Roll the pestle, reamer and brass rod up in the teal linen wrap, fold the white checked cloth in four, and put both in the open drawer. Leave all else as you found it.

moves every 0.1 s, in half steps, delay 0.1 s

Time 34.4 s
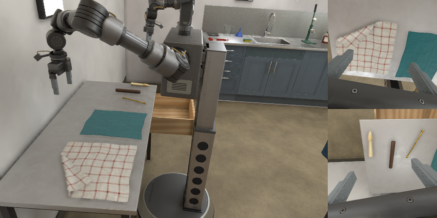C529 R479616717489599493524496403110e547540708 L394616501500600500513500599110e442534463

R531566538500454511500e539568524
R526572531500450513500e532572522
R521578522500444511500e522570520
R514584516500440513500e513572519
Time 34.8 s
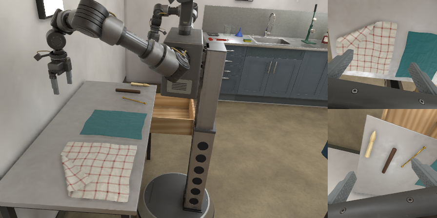C529 R484630723484598487556498417110e553554713 L395616501500600500513500599110e442534463

R507590508502436512500e505576519
R501590502503434514500e498578518
R492588495505430513500e487570516
R486586490505426513500e473566514
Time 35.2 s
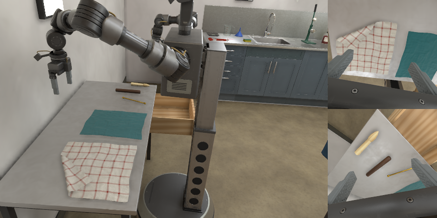C529 R484650724482596479590507456110e553569717 L395616501500600500513500599110e442534463

R480582486507422512500e467562514
R473574484509422514500e459556511
R469568486511420513500e452546509
R468558488513420512500e448536509
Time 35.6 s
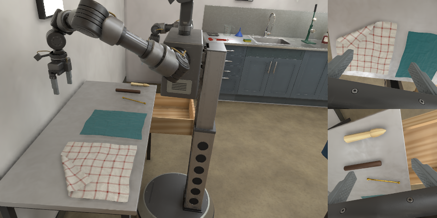C529 R479663721486596476599515502110e545580719 L394616501500600500513500599110e442534463

R467550491514420510500
R466542495516422509500
R468534499516424509500e448514502 Le500500500
R468524505515428507500e449504502
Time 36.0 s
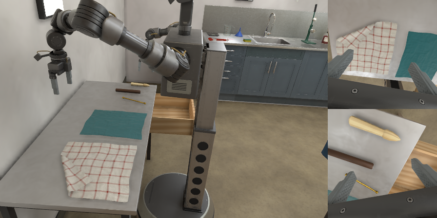C529 R473672720492597479583518552110e535586719 L394616501500600500513500599110e442534463

R466514513517426506500e447494501
R470510516518428504500e451490499
R477504519518440502500e459486498 Le502500499
R480498520515448501500e466486495
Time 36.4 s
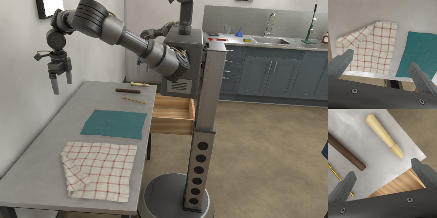C529 R467675723496599488549512586110e525584719 L394616501500600500513500599110e442533463

R483494523515452499500e468484499
R487492522513458500500e474486499
R486492520510466498500e478486498
R489492517510474498500e482488496
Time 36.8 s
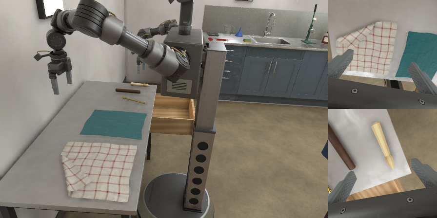C529 R463673728499600497519504598110e519581719 L394616501500600500513500599110e442533463

R492492514508480499500e489490498
R495492510506486498500
R498498505502492499500
R501500502
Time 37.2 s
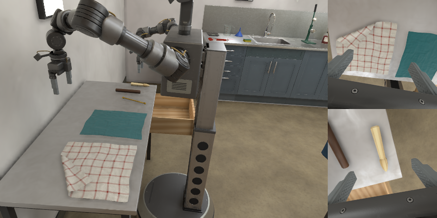C529 R462672730500600500510500599110e517579718 L394616501500600500513500599110e442533463

hold
hold
hold
R499522498500500500494
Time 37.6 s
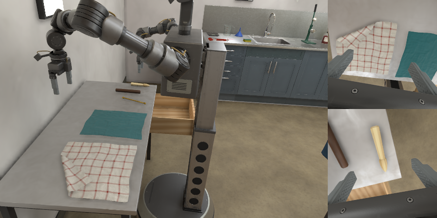C529 R463672730500600500510500599110e517580718 L394616501500600500513500599110e442533463

R499550496
R499578496
R499594496
R499586496502500499494
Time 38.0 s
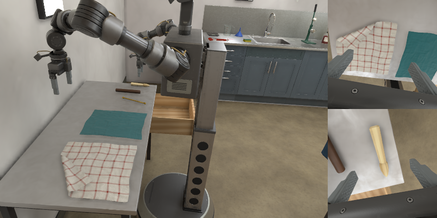C529 R462686729500600500510500599104e513584717 L394616501500600500513500599110e442533463

R500566496
R500536496501500502494
R501512497
R500500500501500502494
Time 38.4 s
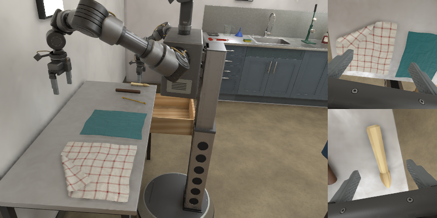C529 R462695728500600500510500599092e510588716 L394616501500600500513500599110e442533463

hold
R500500500500500500494
hold
R500498500500500500494
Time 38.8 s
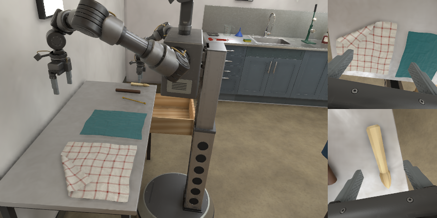C529 R462695728500600500510500599080e510588716 L394616501500600500513500599110e442533463

hold
R500498500500500500494
hold
R500500500500500500494
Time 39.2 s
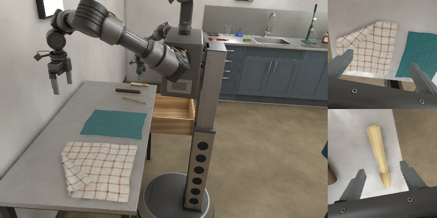C529 R462695728500600500510500599063e510587716 L394616501500600500513500599110e442533463

hold
R502500499500500500494
hold
R500500500500500500494
